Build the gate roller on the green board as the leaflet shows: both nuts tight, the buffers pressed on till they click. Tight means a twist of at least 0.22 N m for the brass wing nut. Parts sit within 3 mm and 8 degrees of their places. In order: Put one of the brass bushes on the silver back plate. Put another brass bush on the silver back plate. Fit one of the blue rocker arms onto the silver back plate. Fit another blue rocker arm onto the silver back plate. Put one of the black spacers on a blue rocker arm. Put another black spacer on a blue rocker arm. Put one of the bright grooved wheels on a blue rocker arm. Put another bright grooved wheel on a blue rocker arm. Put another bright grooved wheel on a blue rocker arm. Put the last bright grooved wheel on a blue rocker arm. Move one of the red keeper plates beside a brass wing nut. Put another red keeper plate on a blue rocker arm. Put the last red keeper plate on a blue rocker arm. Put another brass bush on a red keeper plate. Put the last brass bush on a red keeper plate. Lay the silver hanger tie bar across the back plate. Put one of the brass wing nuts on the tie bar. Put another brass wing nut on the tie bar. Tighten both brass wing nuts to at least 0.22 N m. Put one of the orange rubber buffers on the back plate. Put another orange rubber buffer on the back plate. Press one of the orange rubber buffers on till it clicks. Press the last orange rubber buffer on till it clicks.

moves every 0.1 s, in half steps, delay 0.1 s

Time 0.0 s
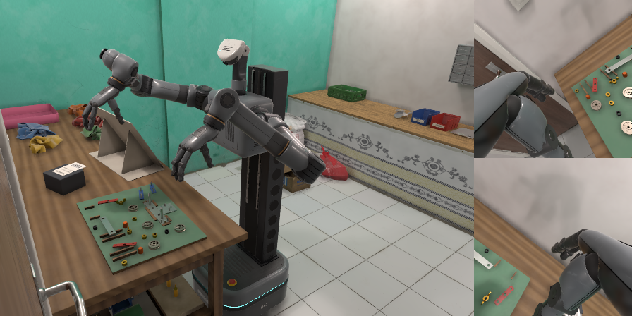C523 R383604553500600500420501440096t517487622i529606624m506607625r482607621e393589651 L471614485501600501580499560096t517513622i529394623m506393625r482393621e562620509

hold
R500496500 L500496500
R500486500e500486500 L500486500e500486500
R500474500e500472500 L500474500e500474500
R502460501e500462500 L502462501e500462500
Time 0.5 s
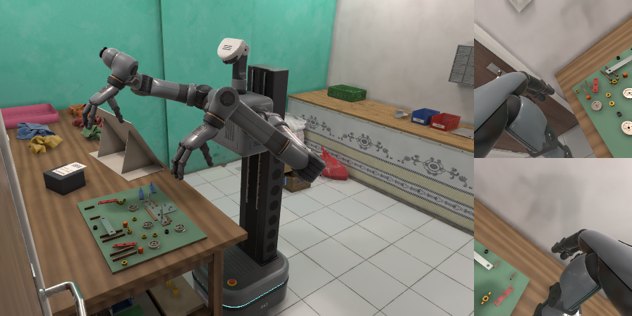C523 R383602553501600500420501440096t517487622i529606624m506607625r482607621e393587651 L471612484501600501580499560096t517513622i529394623m506393625r482393621e562619509

R500452503e501458498 L502452501e498456499
R500450500e501456498 L500450500e497454497
R500458500e501458498 L500456500e498458499
R500462500e500462500 L500462500e500462500
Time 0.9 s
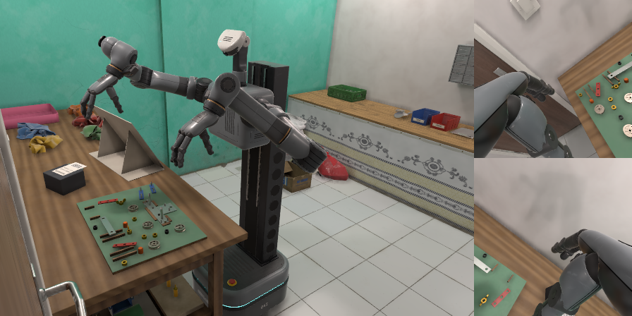C523 R383592553501600500420501440096t517487622i529606624m506607625r482607621e393579650 L471602485501600501580499560096t517513622i529394623m506393625r482393621e561610509

R500462500e500462500 L500462500e500462500
R502462501e500462500 L499464502e500462500
R500464500e500464500 L500464500e500464500
R500466500e500466500 L500466500e500466500
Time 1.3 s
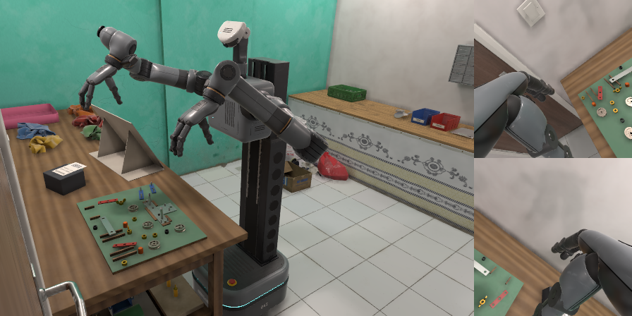C523 R383584553500600500420501440096t517487622i529606624m506607625r482607621e393570650 L471594485501600501580499560096t517513622i529394623m506393625r482393621e561602509

R500466500e500466500 L500466500e500466500
R500466500e500466500 L500466500e500466500
R500464500e500466500 L502464501e500466500
R500466500e500466500 L502466501e502466501
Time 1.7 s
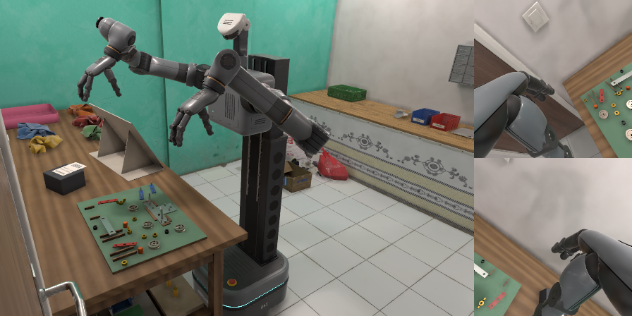C523 R383577553501600500420501440096t517487622i529606624m506607625r482607621e393563650 L471587484501600501580499560096t517513622i529394623m506393625r482393621e561594509

R502466501e499466502 L500466500e502466501
R502462501e499462502 L500462500e500462500
R500462500e499460502 L500462500e500462500
R500470500e497464503 L500470500e503466503
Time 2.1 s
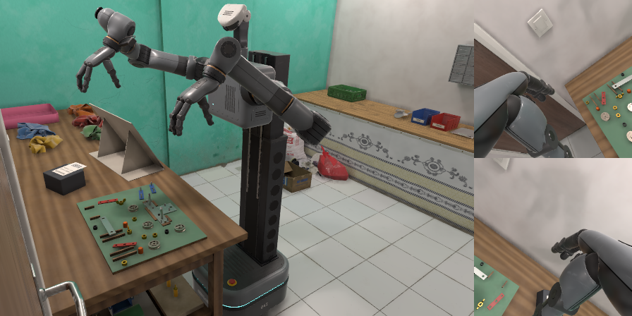C523 R383569553500600500420501440096t517487622i529606624m506607625r482607621e393555650 L471579484501600501580499560096t517513622i529394623m506393625r482393621e562587509

R500486500e499480502 L499486502
hold
L500500500
hold
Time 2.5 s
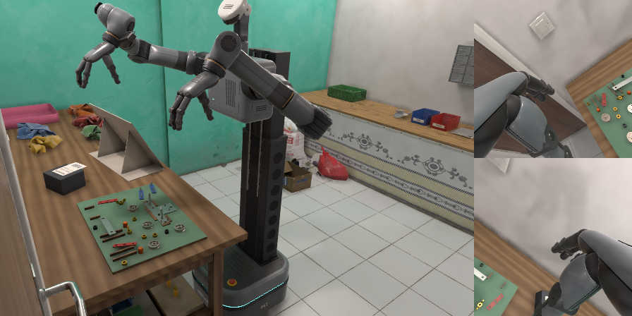C523 R383566553500600500420501440096t517487622i529606623m506607625r482607621e393550651 L471576485501600501580499560096t517513622i529394623m506393625r482393621e562582509

hold
hold
B500500502
B500500509
B500500519
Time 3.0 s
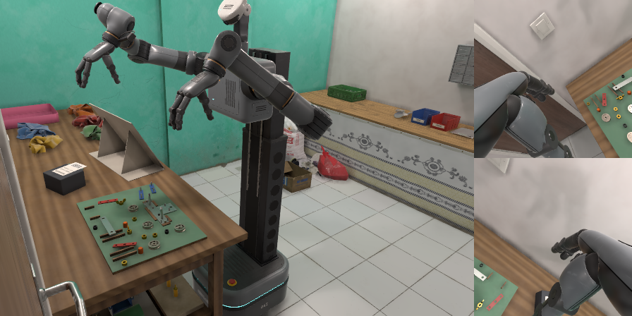C523 R383566553500600500420501440096t517487622i529606623m506607625r482607621e393550651 L471576485501600501580499560096t517513622i529394623m506393625r482393621e562582509

B500500530
L504500498 B500500538
R504498498 B500500546
L504500498 B500500553
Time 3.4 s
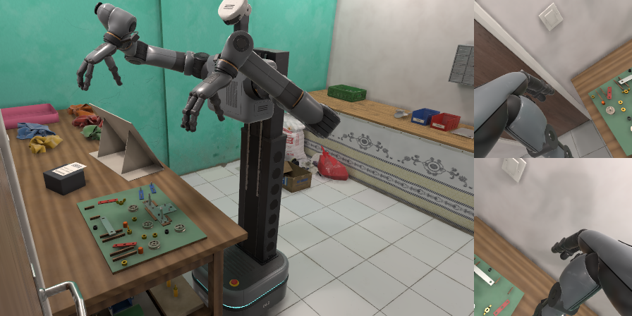C523 R389566543501600500425501434096t517487622i529606623m506607625r482607621e392550641 L482576482501600501575499566096t517513622i529394623m506393625r482393621e571582513

R501500499 L503500500 B500500559
R501500499 B500500565
B500500571
B500500576
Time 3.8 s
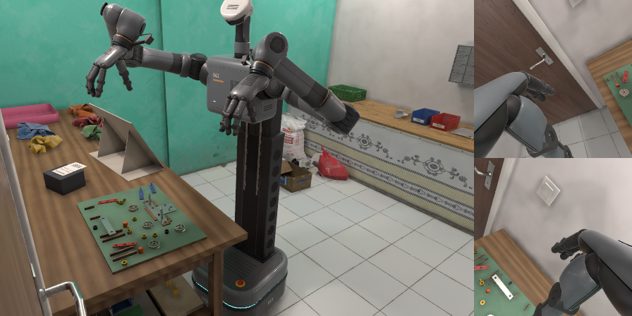C523 R406566523501600500437501422096t517487622i529606623m506607625r482607621e392550620 L509576478500600501562499578096t517513622i529394623m506393625r482393621e590582525

R503498501 L503498501 B500500580
B500500582
B500500584
L501500502 B500500584
